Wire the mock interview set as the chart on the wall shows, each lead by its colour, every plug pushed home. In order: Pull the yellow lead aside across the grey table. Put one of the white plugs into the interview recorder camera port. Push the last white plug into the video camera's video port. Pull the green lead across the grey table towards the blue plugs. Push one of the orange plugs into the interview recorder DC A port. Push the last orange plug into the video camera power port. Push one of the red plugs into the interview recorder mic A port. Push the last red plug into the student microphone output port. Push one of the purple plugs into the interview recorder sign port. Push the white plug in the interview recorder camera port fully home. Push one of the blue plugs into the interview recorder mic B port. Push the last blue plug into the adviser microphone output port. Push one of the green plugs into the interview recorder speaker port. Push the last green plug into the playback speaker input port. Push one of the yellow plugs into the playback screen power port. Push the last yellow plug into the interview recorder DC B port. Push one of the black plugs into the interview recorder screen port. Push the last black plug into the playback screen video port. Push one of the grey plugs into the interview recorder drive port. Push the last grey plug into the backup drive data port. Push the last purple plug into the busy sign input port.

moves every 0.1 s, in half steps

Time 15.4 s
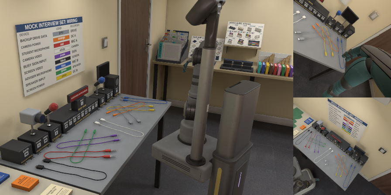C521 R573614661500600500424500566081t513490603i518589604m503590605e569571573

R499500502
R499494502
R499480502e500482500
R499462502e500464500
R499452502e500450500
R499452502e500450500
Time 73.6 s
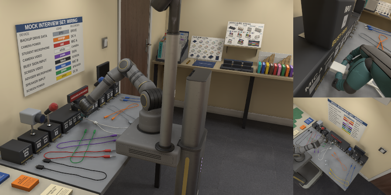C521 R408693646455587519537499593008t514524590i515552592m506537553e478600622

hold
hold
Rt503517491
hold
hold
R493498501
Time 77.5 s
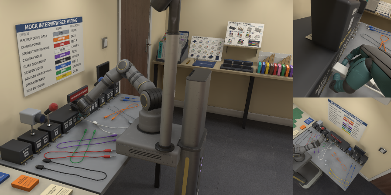C521 R405693646455587519537499593014t516520591i514556592m506537553e476601621

Rt498499499m500499506
Rm500499506
Rm500500505
Rm500500502
Rm499500503
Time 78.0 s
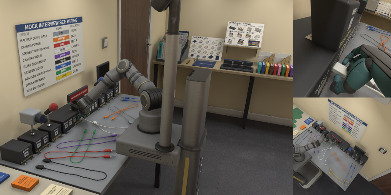C521 R405692646455587519537499593017t514519590i514560592m506536561e476601621

Rm499501503
R502496501
R507478499
R515460496499502502500e523472502
R531446490499514502500m500500499
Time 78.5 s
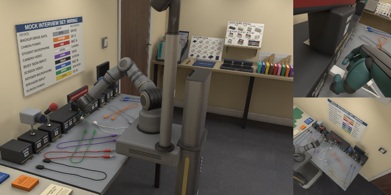C521 R406689646455587519537499593017t514519590i514560592m505537564e478599621

R547448484501528503500
R565462477503544503500
R580480473502554505500
R585494472502556505500
R582502473503552503500e502498501
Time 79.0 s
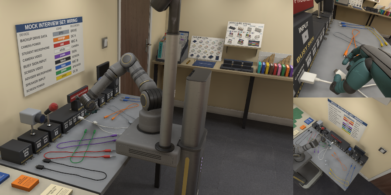C521 R423682641461585536567500574017t514519590i514560592m505537563e482592619

R570512477503546503500
R559520481502538501500
R541528488500526500500
R526532492500516500500
R512524497
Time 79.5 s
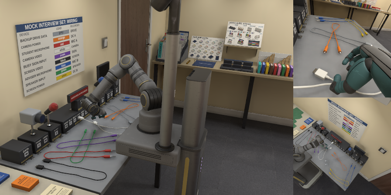C521 R434687637469584545582500557017t514519590i514560592m505537563e480594620

hold
hold
hold
R490506517t499499500
R478512534
R470528543
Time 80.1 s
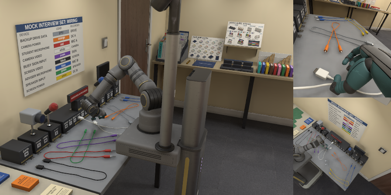C521 R432689640469584545583500556018t514518590i514560592m505537563e479597621

R470542541
R479550532500502500500
R486550520
R493542510e489538506
R496532505
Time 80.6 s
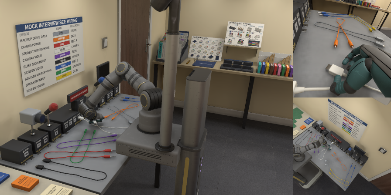C521 R428699646470584545583500555018t514518590i514560592m505537563e475606622

R499518502
hold
hold
Rt500501500
Ri500501500
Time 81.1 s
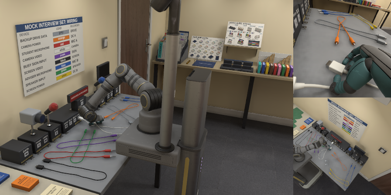C521 R427701646470584545583500555018t514518591i514560592m505537563e475608622

hold
Rt499501500
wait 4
Rt499502500i500499500
Rt500505500i501495500
Rt500505500
Ri501495500
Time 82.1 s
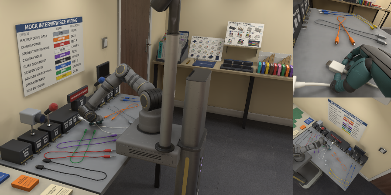C521 R427701646470584545583500555013t515521591i515557592m505537562e475608622

Ri500495500
Rt499502500i500495500
Rt499503500i500495500
Rt499504500i500499500
Rt499505497i501494497m500500499
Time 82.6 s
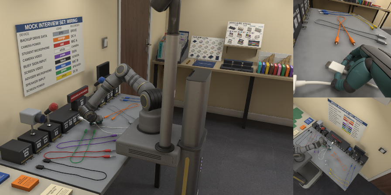C521 R427701646470584545583500555009t515523591i515553592m505537562e475608622

Rt500512494i502488493m500500497
Rt501518490i504482489
Ri504482489m501500497
R500498500t501518491m501500497
hold
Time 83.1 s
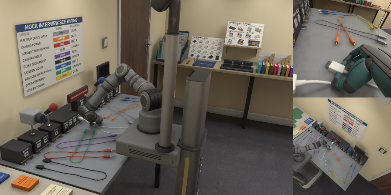C521 R427701646470584545583500555008t515524591i515552592m506537558e475608622

Rt501519490m500500497
Ri504481488
R500498500
R499486497m500500498
R496468489500498500500
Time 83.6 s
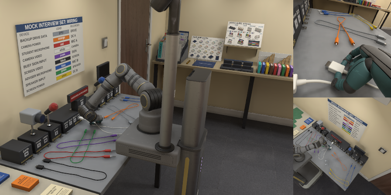C521 R427700646470584545583500556008t515524591i515552592m506537555e475607622

R487452470500492500500
R476448447498484499500m500501499
R462452419499476497500
R454462398499472497500e475482469
R448476382499470497500e465496467
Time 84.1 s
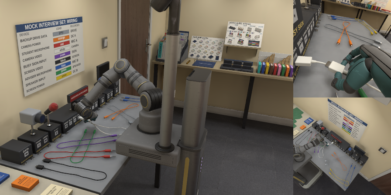C521 R420689630464584540574500568008t515524591i515552592m506538553e473600617

R444486376498468499500
R442492375498470499500
R442496375498472499500
R442498375498474499500
R444500376498472499500e451526443
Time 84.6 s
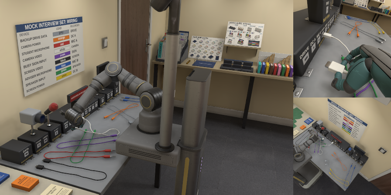C521 R407688601457585530556500583008t515524591i515552592m506538553e462602606

R446504377498472499500e455530440
R447506379498472499500e458532437
R449510389498474499500
R452514402498476499500
R454516422500480500500
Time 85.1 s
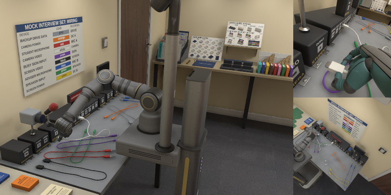C521 R396690577453586521540500592008t515524591i515552592m506538553e453609592

R450516445500486500500
R450510469500492500500
R457506489
R469502501
hold
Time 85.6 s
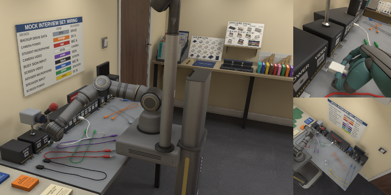C521 R385692570453586518534500594008t515524591i515552592m506538553e449615583

hold
hold
hold
hold
hold
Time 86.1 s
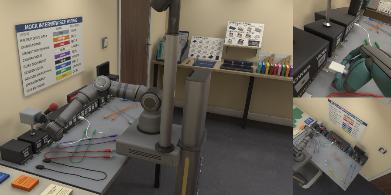C521 R385693570452586517534500594008t515524591i515552592m506538553e449615583

R502498501
hold
hold
R501498503
hold
